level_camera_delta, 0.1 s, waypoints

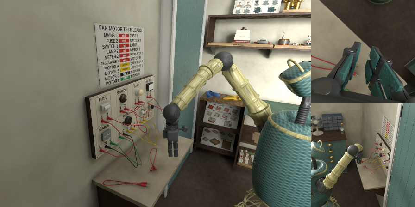R 105 588 848, 8 100 0, -1 0 -100, 21. Base. Camera 1500, 1 34 94, 100 -2 0

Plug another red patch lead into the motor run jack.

R485516493500546505500 B500500500
